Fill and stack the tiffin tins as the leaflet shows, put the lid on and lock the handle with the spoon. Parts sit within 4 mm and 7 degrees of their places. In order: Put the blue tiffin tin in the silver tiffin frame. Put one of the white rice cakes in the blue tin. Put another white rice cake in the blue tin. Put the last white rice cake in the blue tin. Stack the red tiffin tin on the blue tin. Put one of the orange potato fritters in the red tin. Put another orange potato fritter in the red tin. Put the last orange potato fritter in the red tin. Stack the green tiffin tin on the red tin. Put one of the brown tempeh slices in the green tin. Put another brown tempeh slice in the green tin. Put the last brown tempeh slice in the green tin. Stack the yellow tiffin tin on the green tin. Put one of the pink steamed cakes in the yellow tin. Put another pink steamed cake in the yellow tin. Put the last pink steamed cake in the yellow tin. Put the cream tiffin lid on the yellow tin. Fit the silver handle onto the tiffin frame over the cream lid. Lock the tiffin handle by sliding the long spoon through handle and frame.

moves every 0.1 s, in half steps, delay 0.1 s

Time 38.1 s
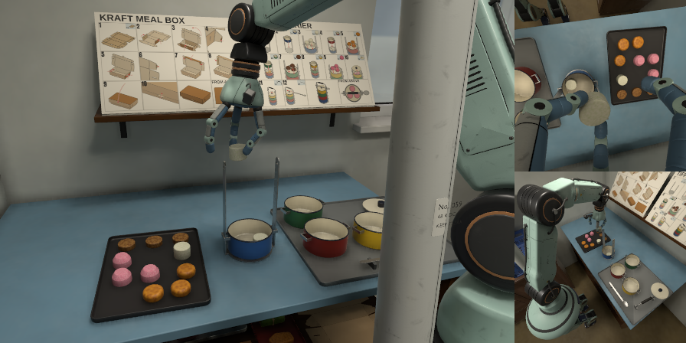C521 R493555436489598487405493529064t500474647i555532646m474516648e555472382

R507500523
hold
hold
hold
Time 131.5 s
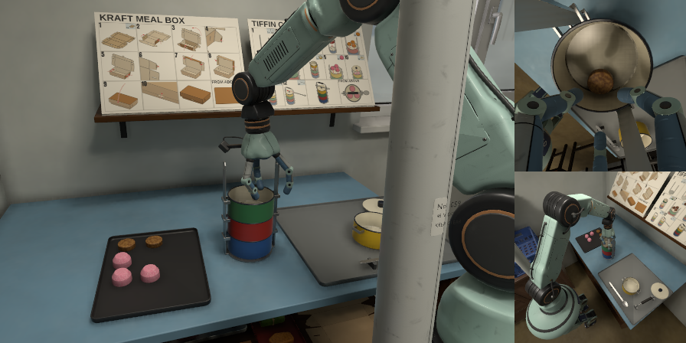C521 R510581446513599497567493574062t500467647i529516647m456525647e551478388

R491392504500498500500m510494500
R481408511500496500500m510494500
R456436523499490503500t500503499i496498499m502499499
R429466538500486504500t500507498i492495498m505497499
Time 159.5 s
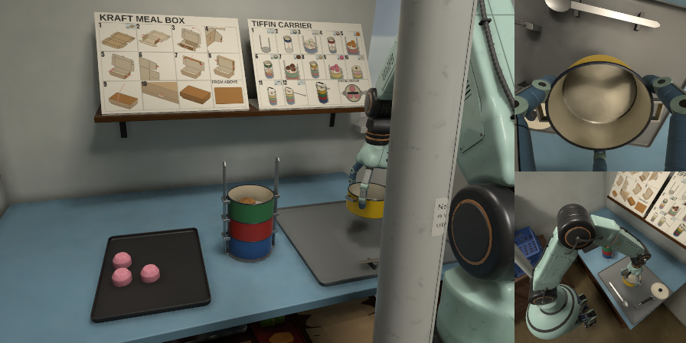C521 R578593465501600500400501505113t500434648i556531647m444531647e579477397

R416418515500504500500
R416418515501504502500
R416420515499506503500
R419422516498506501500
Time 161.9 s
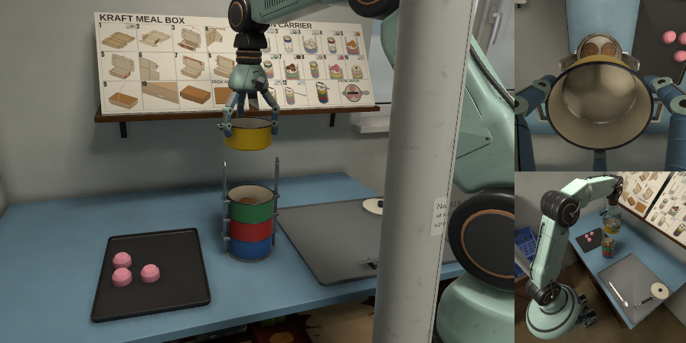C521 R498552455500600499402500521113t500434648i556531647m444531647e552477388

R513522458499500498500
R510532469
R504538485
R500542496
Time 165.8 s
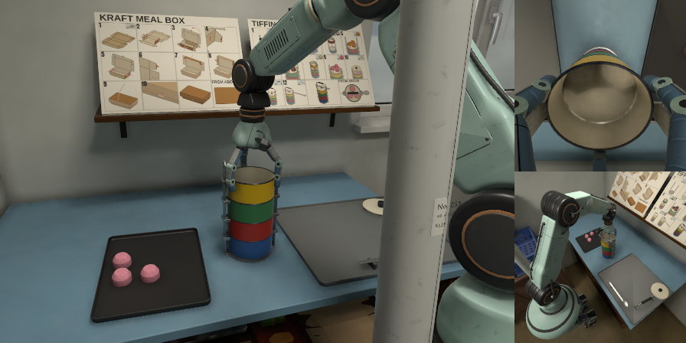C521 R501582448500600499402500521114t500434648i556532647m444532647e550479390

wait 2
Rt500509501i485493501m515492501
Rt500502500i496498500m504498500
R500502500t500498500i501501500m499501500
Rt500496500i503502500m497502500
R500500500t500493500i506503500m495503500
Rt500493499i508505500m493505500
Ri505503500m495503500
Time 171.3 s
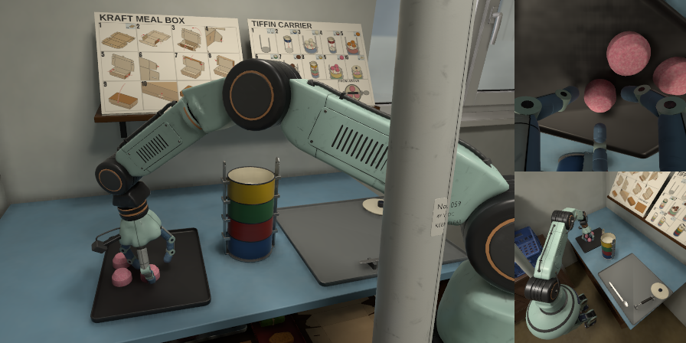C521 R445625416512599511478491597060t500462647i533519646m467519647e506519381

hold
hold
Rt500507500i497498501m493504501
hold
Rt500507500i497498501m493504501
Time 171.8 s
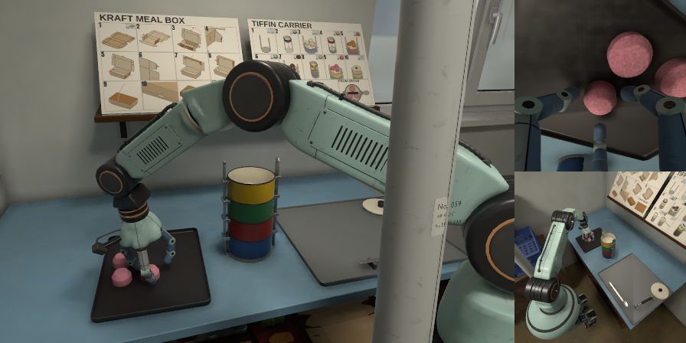C521 R445626416512599511478491597059t500467647i531518647m463521648e506519381

Rt500505500i495498500m493504500
Ri495497500m493504500
Ri495497500m493504500
Ri495497500m493505500
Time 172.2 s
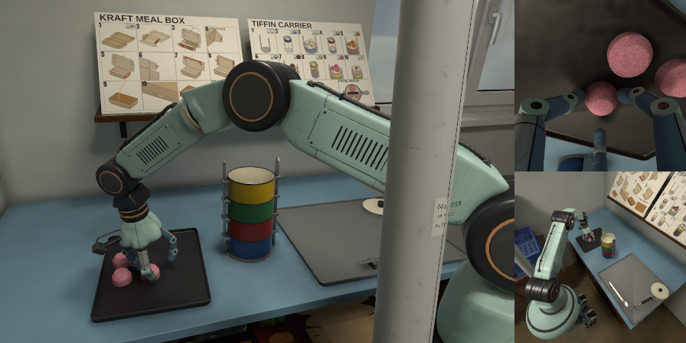C521 R445626416512599511478491597059t500471647i527516648m455525648e506519381

Rt500502500i495497499m493505500
Rt500503499m493504499
Rt500504499m493504499
Rt500505498i497497499m494503499
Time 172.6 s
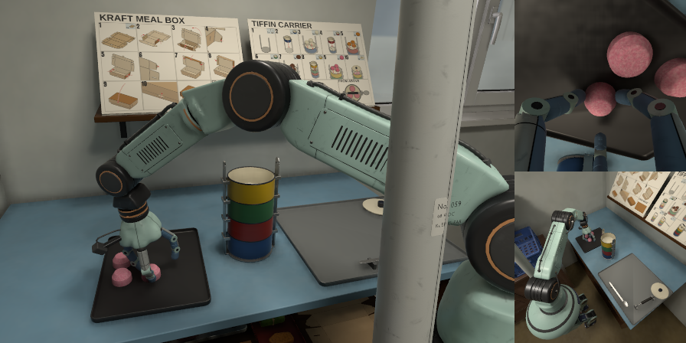C521 R445626416512599511478491597063t500471647i525516648m448530647e506519381

Rt500505498
R500498500
R500488500
R499474498500502500500
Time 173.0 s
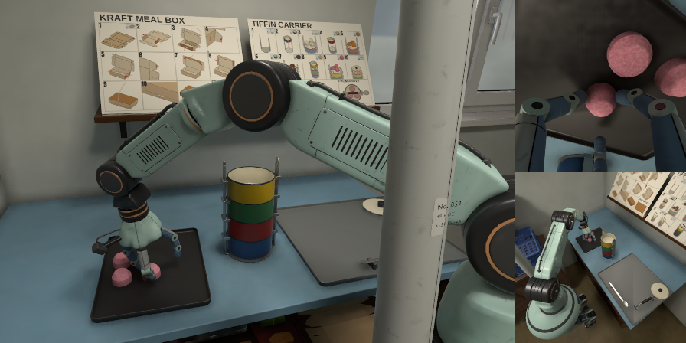C521 R445625416512599511478491597065t500473646i525516648m444532647e506518381

R501454497
R506434499500504500500
R523420502500512500500
R542414505498520501500
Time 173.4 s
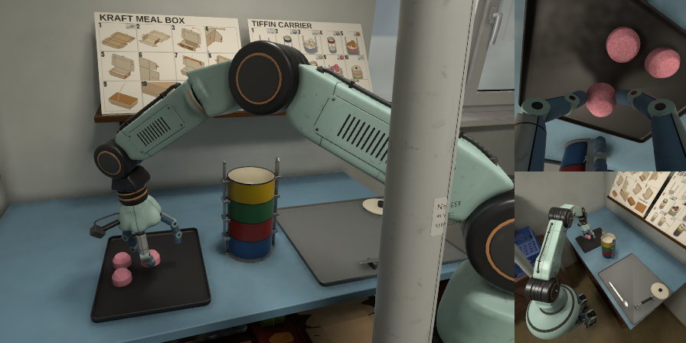C521 R447611416512599511483491598065t500473646i525516648m444532647e510509380

R559406508498526501500
R569406510498528501500
R571406511498530501500
R574404512498532501500
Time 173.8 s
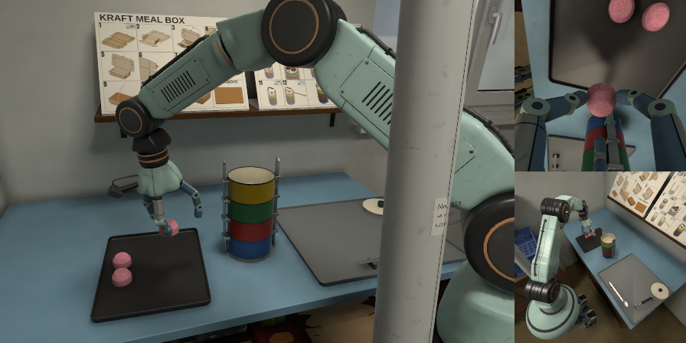C521 R461591418512599508503492600065t500474646i525516648m444532647e523491380

R574404512498532501500
R574404512498532501500
R574402512497532499500
R573408514499532498500
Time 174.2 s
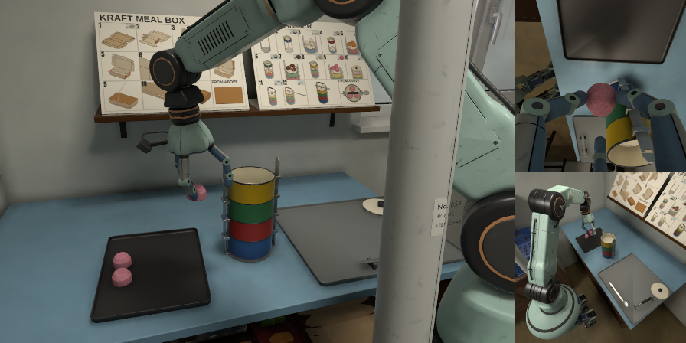C521 R476570420512599504526493596064t500474646i524515648m444532647e539478377

R575416522499532498500
R577432532496532497500
R578456554496532497500
R578478572499532498500
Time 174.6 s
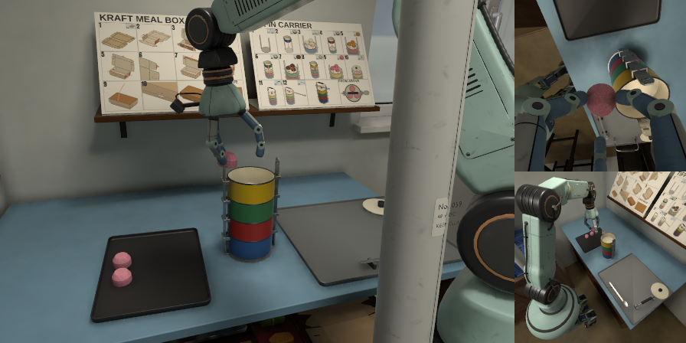C521 R493556428513599499548494587064t500474646i524515648m444532647e550471376

R578492580499530498500
R572498577499528498500
R553500557501520497500
R536500538501514497500
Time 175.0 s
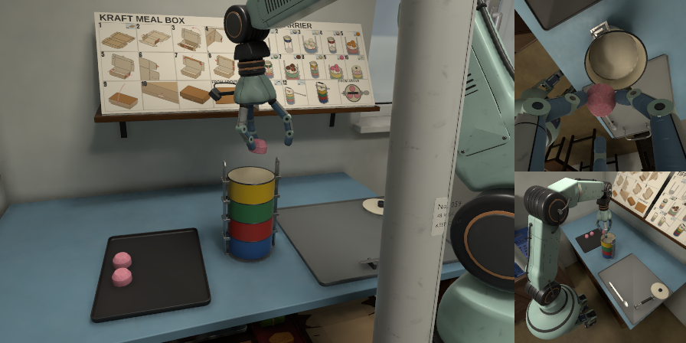C521 R508555444513599496565495576064t500474646i524515648m444532647e555472382

R517500518
hold
hold
hold
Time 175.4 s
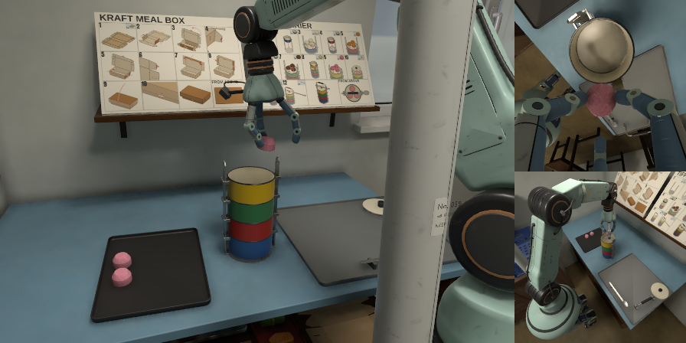C521 R510555446513599496567494574064t500474646i524515648m444532647e555473383

hold
R496522502
R493546503500502500500
R492566502
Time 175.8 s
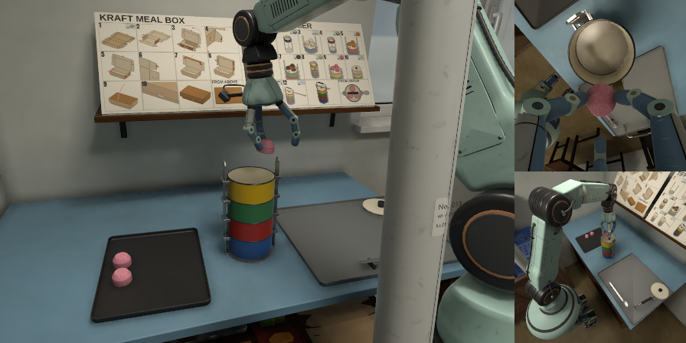C521 R509560446514599496567494574064t500474646i524515648m444532647e554474385

R496574500
R499570498
R502564499
R502554499
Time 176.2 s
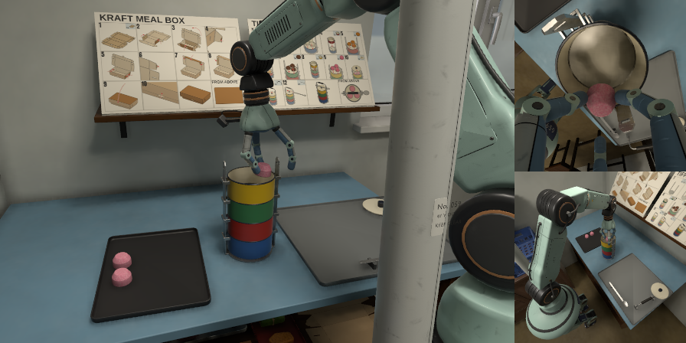C521 R509575446514599495568494573064t500474646i524515648m444532647e551478388

R502544499
R502536499
R503530501
R502522499
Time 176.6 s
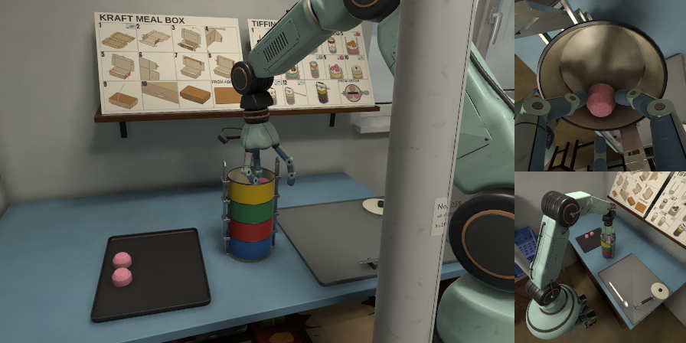C521 R509583446514599496568494573064t500474646i524515648m444532647e549480390

R502514499
R500506500
hold
hold
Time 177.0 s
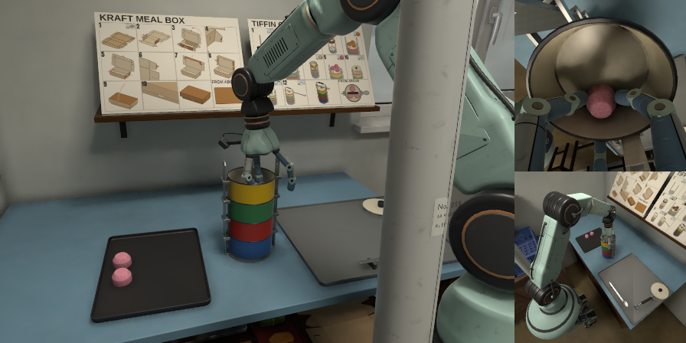C521 R509585446514599496568494573064t500474646i524515647m444532647e549480391

Rt500497500i503502500
Rt500495500i504503500
Rt500494500i504502500
Rt500498500
Rt500500501i500499500
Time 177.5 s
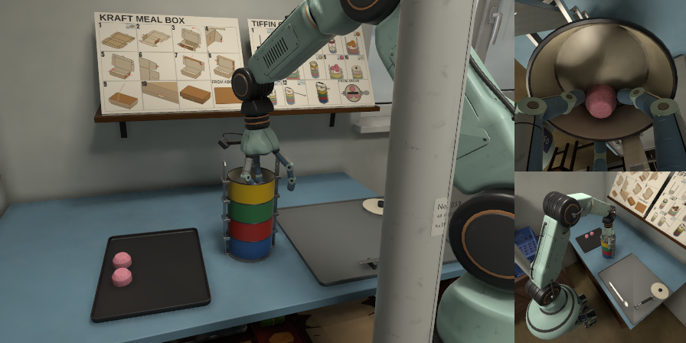C521 R509585446514599496568494573070t500469646i528517647m444532647e549480391

hold
hold
Ri500499499
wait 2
R500482500t500499500m509495500
R500458500
R500426500m509495500
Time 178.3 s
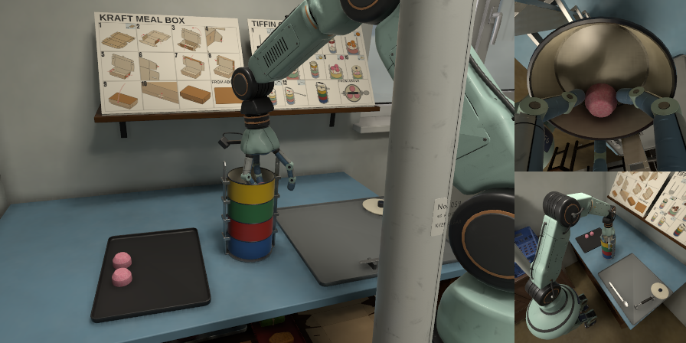C521 R509582446513599496568494573066t500469647i527516646m447530647e550479390

R497404499t500499500m510494500
R486400498m510494500
R469412495m510494500
R437440488m510494500
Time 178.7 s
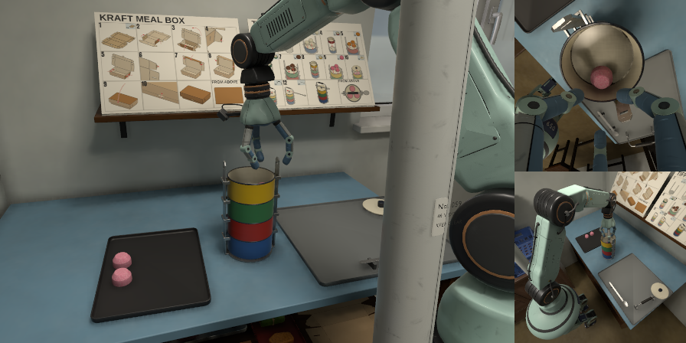C521 R507563446513599496568494573058t500468647i527516646m459524647e552475385

R407472482m511494500
R389492480t500501500i499499500m501499500
R383504478500498500500t500505499i494497499m504498499
R388522478500492504500t500499500i500501500m505497499
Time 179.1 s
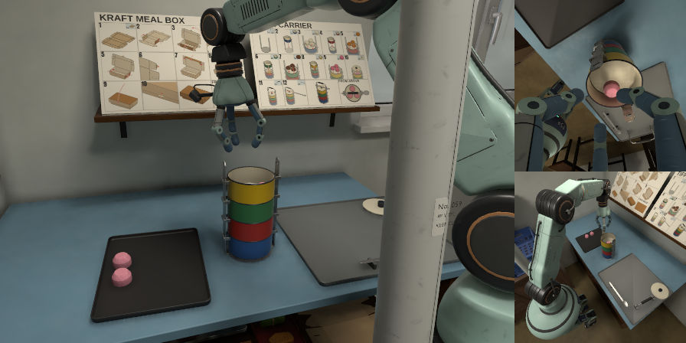C521 R487556441514599496567494574051t500469647i527515646m467519647e540483387

R397540478502486508500t500499500i501501500
R405560481503480512500m504498500
R409578481504474514500
R415588483504472514500
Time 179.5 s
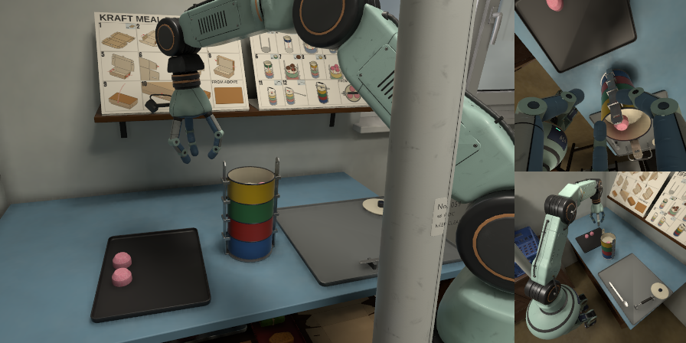C521 R464566436509600499558496581047t500469646i527516646m472516646e527493387

R417590484507472514500
R419590483507472514500
R416592482509472514500
R415592485509472514500
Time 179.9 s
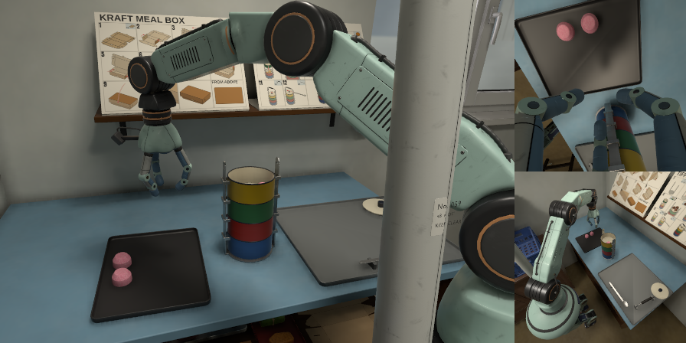C521 R446585432500600503541497591047t500469646i527516646m472516646e517504387

R415592483509472514500
R420586485510474511500
R427580486510474511500
R445562491507480510500
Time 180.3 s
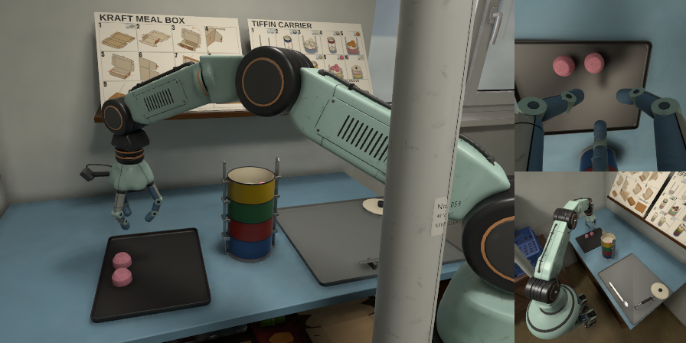C521 R428604428491599508522494597047t500469646i527516646m472516646e508521385

R463542493505488506500
R483520497504494505500
R496506500
hold
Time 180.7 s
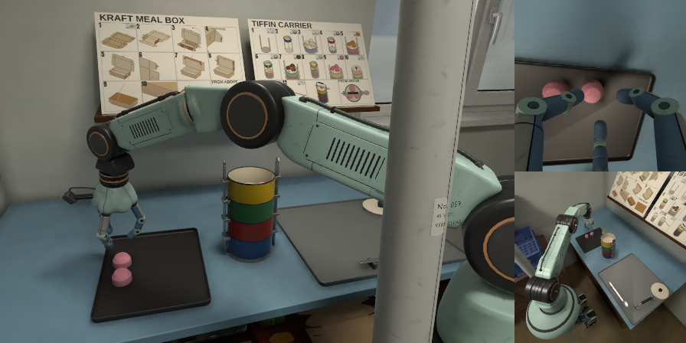C521 R421612427486598511514491599047t500469646i527516646m472516646e505526384

hold
R499512503t500493500i506503500m495503500
R499526503
R501536502
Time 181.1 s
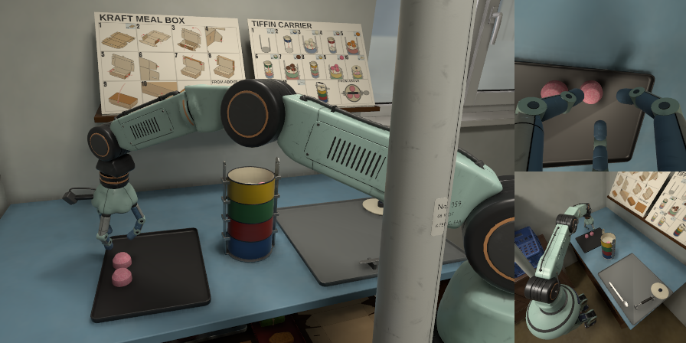C521 R421613427486598511514491599053t500465647i529517646m471517647e505528385

R500540500
R500538500
R500536500
R500530500
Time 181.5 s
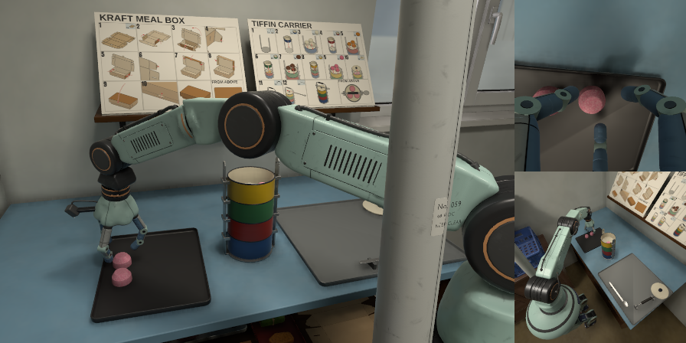C521 R421621427486598511514491599060t500462646i533519646m468519646e504532385

R500522500
R500512500
hold
hold
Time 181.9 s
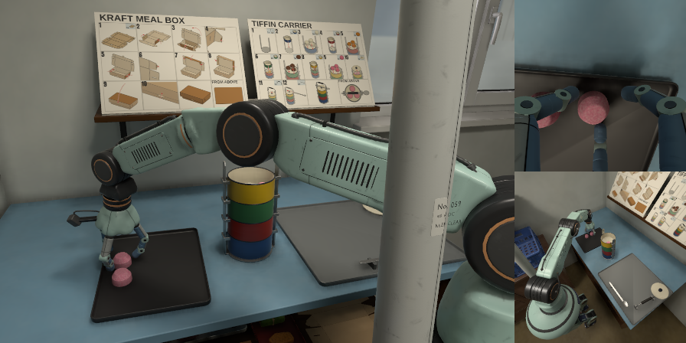C521 R421625427486598511514491599060t500462646i533519646m467519646e503534385

R500500500t500506501i507504501m504498501
Rm503498501
Rt500507500i507504501m503498501
Rt500506499i507504500m504497500
Ri507504500m505497499
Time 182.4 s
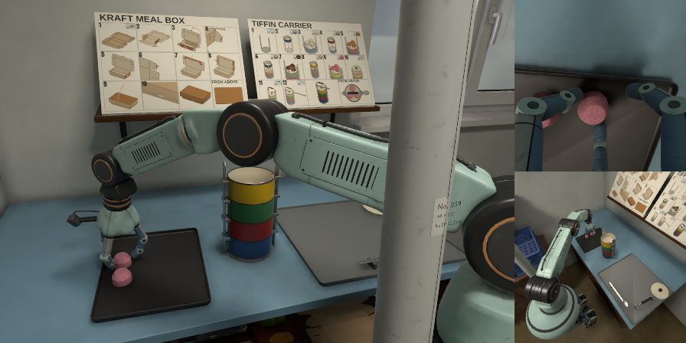C521 R421625427486598511514491599059t500468647i540523647m470517647e503534385

Ri507504500m505497500
Rt500503500i507504500m505497500
Rt500504500i507504500
Rt500505500i507504499
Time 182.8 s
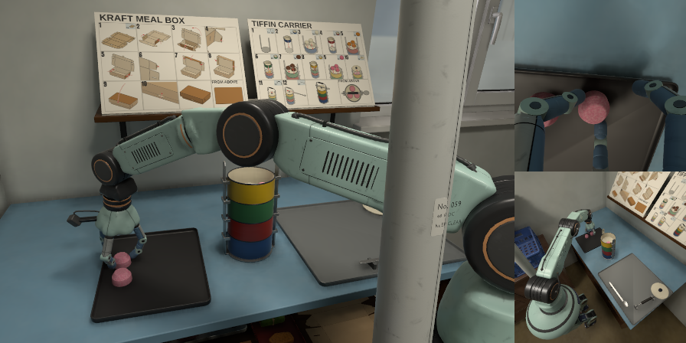C521 R421625427486598511514491599061t500470647i548527648m474516648e503534385

Rt500506499i507504499m503497499
Rt500506498i506503499
hold
R500498500
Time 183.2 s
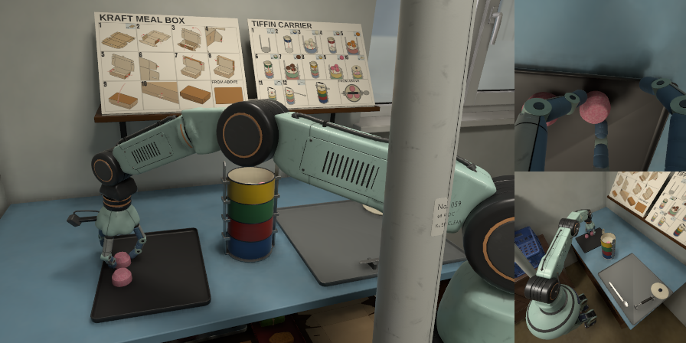C521 R421625427486598511514491599065t500473647i555532647m474517648e504534385

R500488500
R502474499
R506454499499498498500
R513438498499492498500
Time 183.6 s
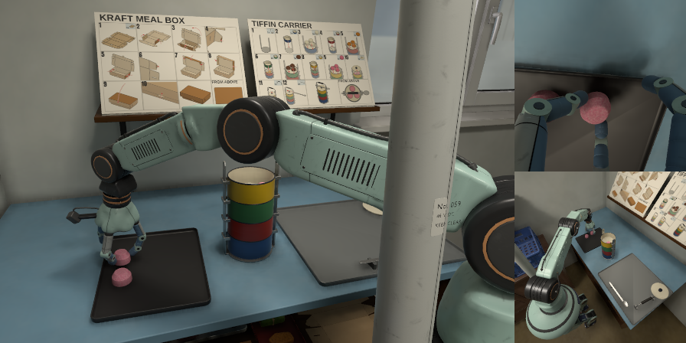C521 R421621427486598511514491599065t500474646i556532646m474517648e504530385

R528422502499482498500
R545412507498472496500
R559408512497462495500
R565408511497454493500
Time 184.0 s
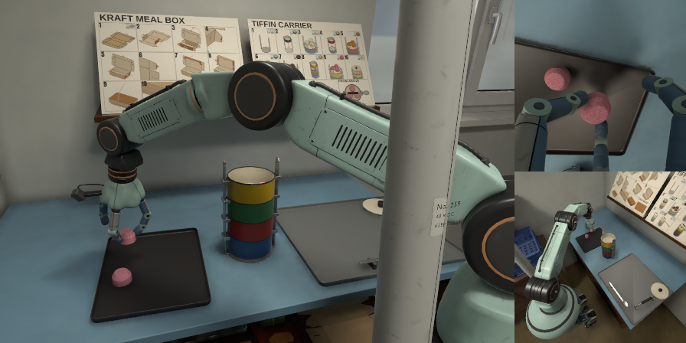C521 R429604428486599508498491600065t500474646i556532646m474517648e512512386

R569406514497452493500
R570406513497450495500
R571406515497450495500
R570406513497452495500
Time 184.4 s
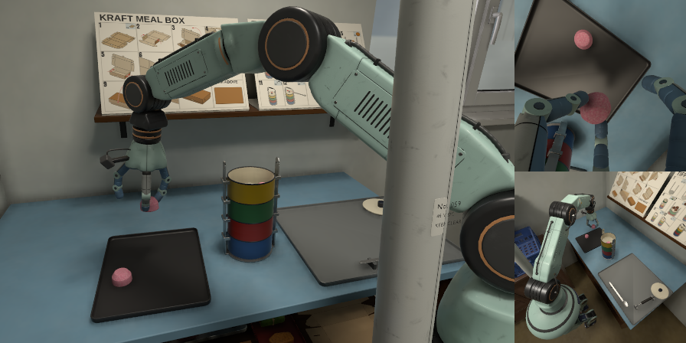C521 R443584431488599503462493592065t500475646i556532646m474517648e524496386

R569408514496452495500
R569410514496450497500
R575414518495450498500
R581428517495452498500
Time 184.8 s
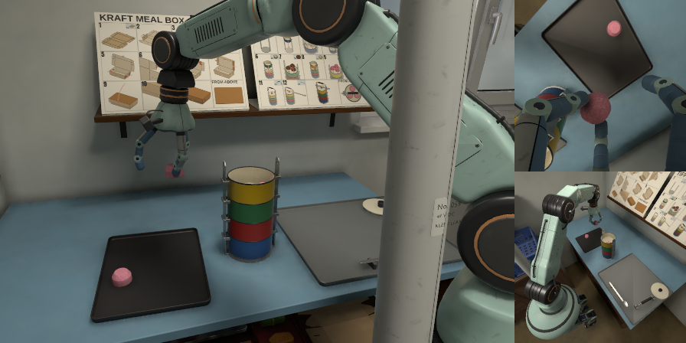C521 R459564434489599497431495573065t500475646i556532646m474517648e535485386

R593452518496450500500
R600474519496450500500
R607488520496452500500
R602496518496456500500
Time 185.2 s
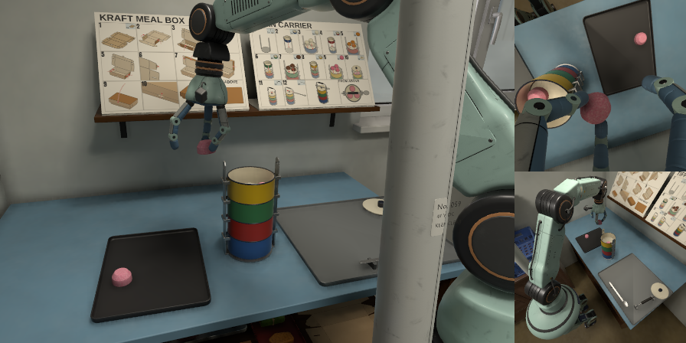C521 R479555439491599491410496543065t500475646i556532646m474517648e548477385

R576500515497468499500
R550502512497478499500
R523500507
R507500501500498500500
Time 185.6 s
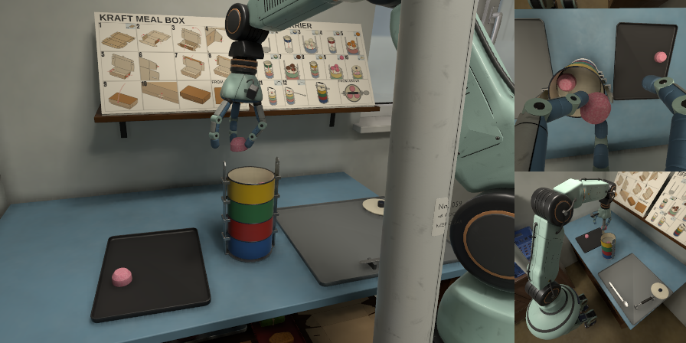C521 R494555442493599487403496523065t500475646i556532646m474517648e553475385

hold
hold
R502522499499498498500
R503548496498498496500
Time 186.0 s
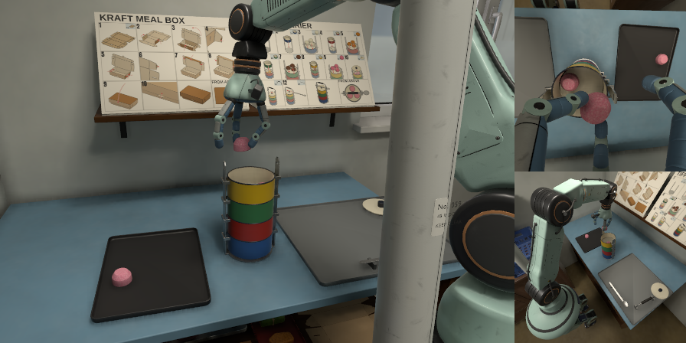C521 R494555442493599487403496522065t500475646i556532646m474517648e553475385

R504566498
R503574501
R503570501
R501562502
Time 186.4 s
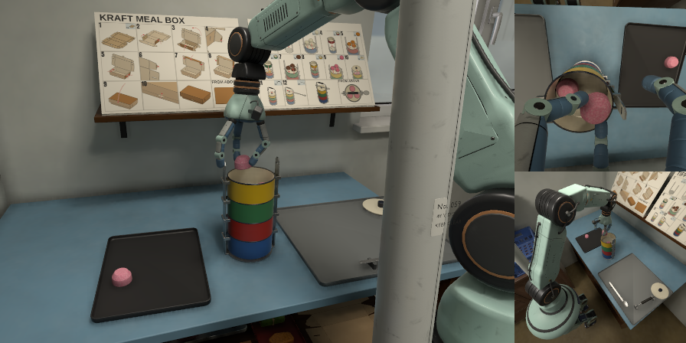C521 R495570441495599486402498522065t500475646i556532646m474517648e551478388

R500552500
R499546498
R498536496
R498528496
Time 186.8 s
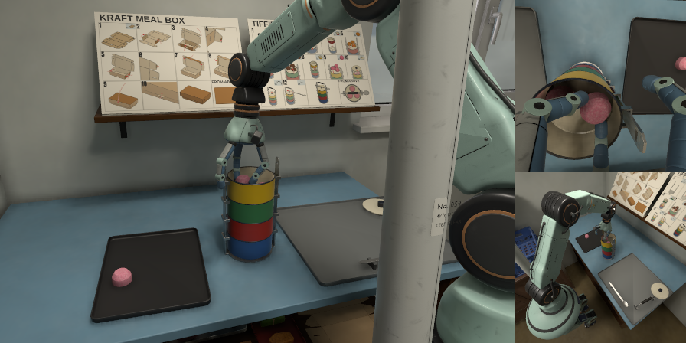C521 R495581441495599487402498522065t500475646i556532646m474517648e548480391

R499520498
R500514500
hold
R500502500
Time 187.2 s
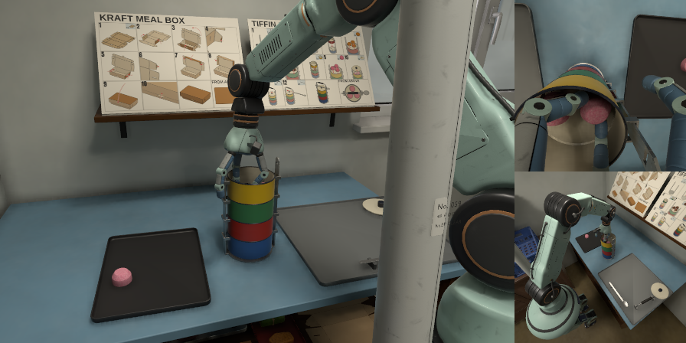C521 R495585441495599487402498522064t500475646i556532646m474516648e548481391

hold
hold
Rt500494500m497502500
Rt500495499m495503500
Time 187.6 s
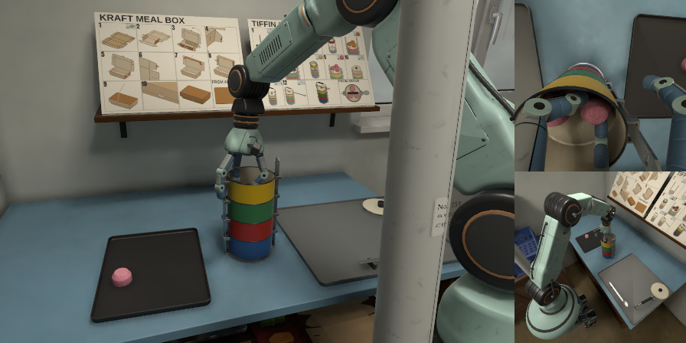C521 R495585441495599487402497522064t500475646i556532646m475516648e548481391

hold
Rt500496500m498501500
Rt500498501m500499500
Rt500499501m502498499
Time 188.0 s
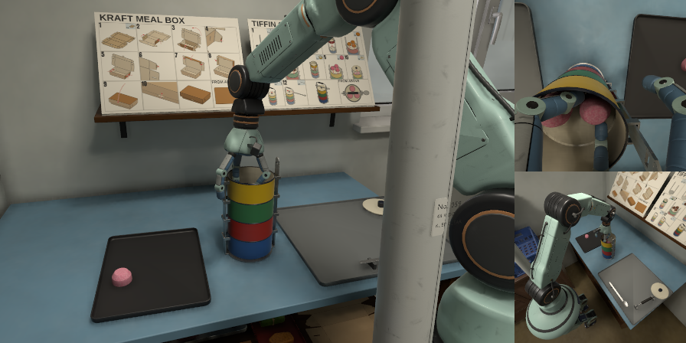C521 R495585441495599487402498522072t500468646i556532646m471518648e548481391

hold
Rm501499499
hold
Rm499500500
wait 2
R500482500t500499500i489494500
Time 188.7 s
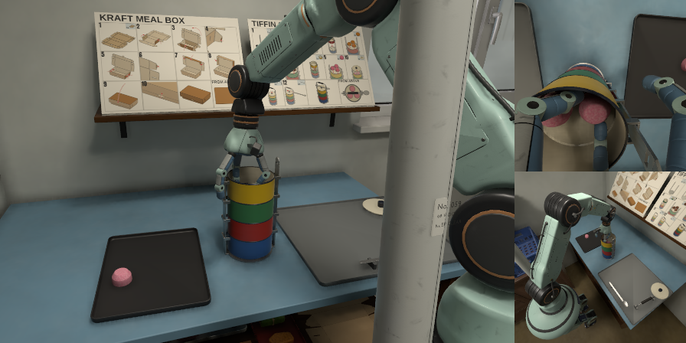C521 R495585441495599487402498522070t500468646i556532646m472517647e548481391

R500460500
R500432500i489494500
R500408500i489494500
R494396496i489494500
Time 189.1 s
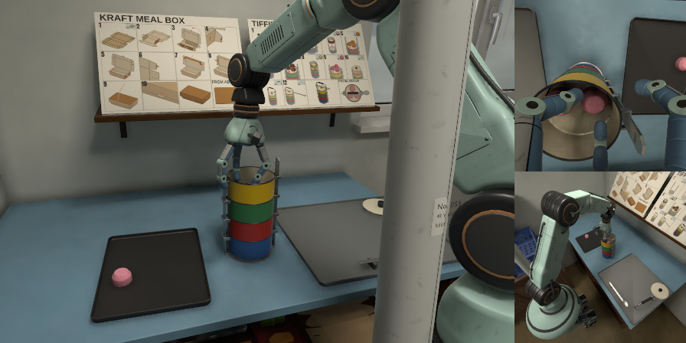C521 R495574441494599487402497522063t500467646i546526646m472517647e551477388

R483396492503498501500i489494500
R459412484504498500500i490494500
R437430474504496500500t500501500i499500500m501499499
R426472469507496501500t500504499i497498499m506496498
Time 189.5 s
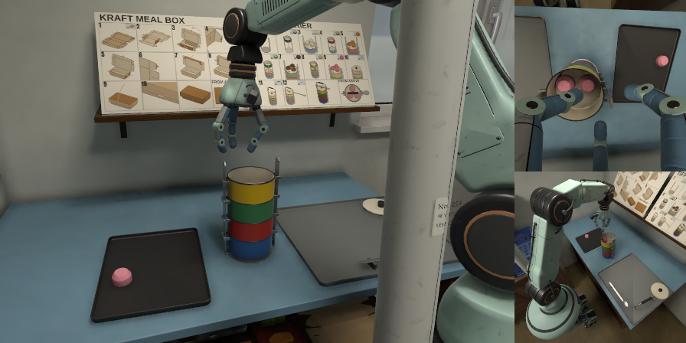C521 R489553438494599489402496521054t500467646i534519647m471517647e550475383

R420510467509496500500t500500501i496498500m500499500
R424548470509496500500t500499500i496497500
R424574470510496502500i496498501m497502501
R426586469510496502500t500499500
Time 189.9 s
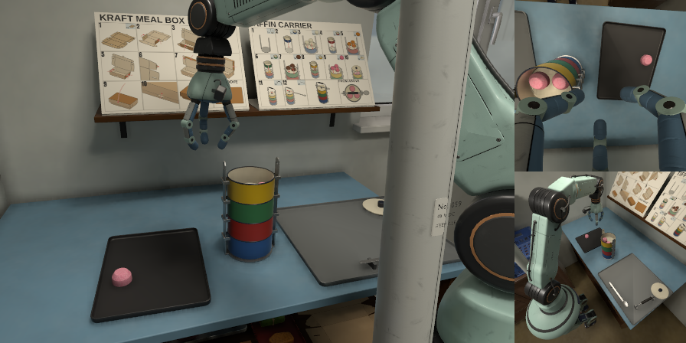C521 R472558431494600496402495517050t500468647i531518646m473515646e541479381

R428586470510496502500i498499500
R428590470510496502500
R426590471510496502500
R426590469510496502500
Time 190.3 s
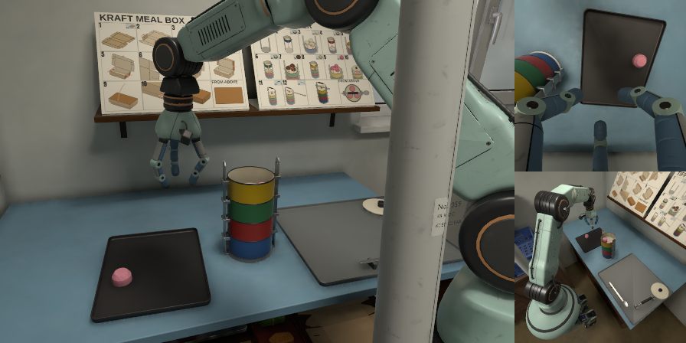C521 R456576425494600502401493514050t500467647i529517647m472516647e529487381

R428588470510496502500
R428590470512494501500
R426590471512494501500
R429584472510496502500
